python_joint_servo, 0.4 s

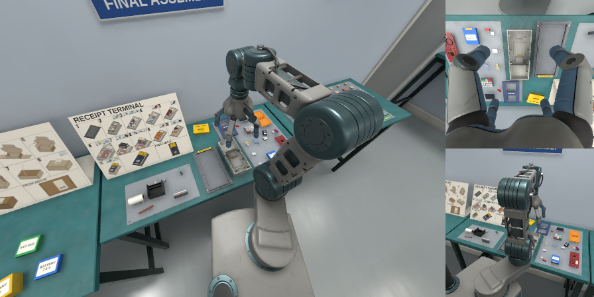R joints 9 -33 -16 116 0 80 -40, 451 76 211, -1 0 -100, 43 90 -1, 150, tips 0 -85 158, 85 0 157, 0 85 157, -85 0 157. Torso joints 516. Base. Camera 13 158 676, 59 -4 -81, -6 -100 0
arm.servo_j([0.156, -0.584, -0.280, 2.025, 0.008, 1.402, -0.704])
arm.gripper.move(0.150)
arm.move_thumb(0.000, -0.085, 0.158)
arm.move_index(0.085, 0.000, 0.157)
arm.move_middle(0.000, 0.085, 0.157)
arm.move_ring(-0.085, 0.000, 0.157)
torso.move(0.516)
base.move(0.000, 0.000, 0.000)

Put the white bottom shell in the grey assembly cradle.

arm.servo_j([0.168, -0.594, -0.216, 2.259, -0.002, 1.102, -0.696])
arm.gripper.move(0.151)
arm.move_index(0.084, 0.000, 0.158)
arm.move_middle(0.000, 0.084, 0.158)
arm.move_ring(-0.084, 0.000, 0.158)
